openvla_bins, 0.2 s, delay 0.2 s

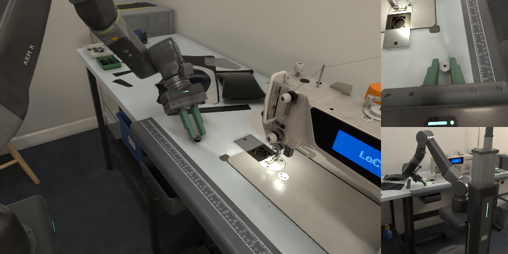R 17 14 715, 36 93 -10, -85 28 -45, 20. Camera 434, 2 -83 -56

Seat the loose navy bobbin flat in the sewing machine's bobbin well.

131 119 121 128 128 128 41
